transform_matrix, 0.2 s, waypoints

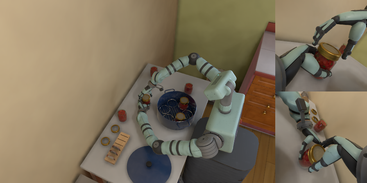R 607 -94 931, 1 0 -100, 71 71 1, 76, tips 12 -5 105, 18 84 105, 4 84 105. L 607 -95 879, -23 -92 -33, -97 24 0, 60, tips 12 -5 104, 18 -76 105, 3 -78 105. Base. Camera 105 937 2345, 32 -57 -76, -90 -44 -4
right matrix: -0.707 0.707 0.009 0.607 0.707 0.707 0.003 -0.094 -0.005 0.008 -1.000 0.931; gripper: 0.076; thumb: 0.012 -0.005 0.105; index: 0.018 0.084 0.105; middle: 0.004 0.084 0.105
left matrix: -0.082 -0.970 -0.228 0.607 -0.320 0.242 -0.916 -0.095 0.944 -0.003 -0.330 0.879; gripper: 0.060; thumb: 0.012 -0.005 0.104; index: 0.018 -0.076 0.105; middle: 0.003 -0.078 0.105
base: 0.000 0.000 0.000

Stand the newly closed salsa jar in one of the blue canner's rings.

right matrix: -0.614 0.789 0.003 0.608 0.789 0.614 -0.003 -0.094 -0.004 0.000 -1.000 0.931; gripper: 0.045; thumb: 0.013 0.007 0.105; index: 0.018 0.073 0.105; middle: 0.004 0.073 0.105
left matrix: -0.085 -0.971 -0.224 0.607 -0.320 0.240 -0.916 -0.095 0.944 -0.006 -0.331 0.880; gripper: 0.044; thumb: 0.017 -0.049 0.092; index: 0.017 -0.045 0.100; middle: 0.003 -0.061 0.103
base: 0.000 -0.001 0.000
